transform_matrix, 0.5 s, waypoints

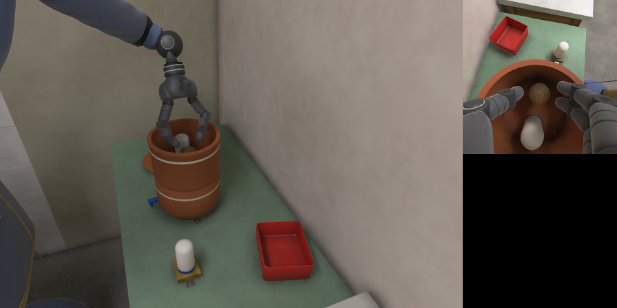R 664 18 286, 1 -46 -89, -100 -8 3, 57, tips 0 -40 176, 15 39 178, -15 40 178. Base. Camera 477 -759 761, 32 76 -56, 92 -38 1
matrix: 0.090 -0.996 0.009 0.664 -0.886 -0.084 -0.456 0.018 0.454 0.033 -0.890 0.286; gripper: 0.057; thumb: 0.000 -0.040 0.176; index: 0.015 0.039 0.178; middle: -0.015 0.040 0.178
base: 0.000 0.000 0.000

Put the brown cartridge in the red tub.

matrix: 0.047 -0.999 0.016 0.664 -0.883 -0.049 -0.468 0.017 0.468 0.008 -0.884 0.241; middle: -0.015 0.039 0.178
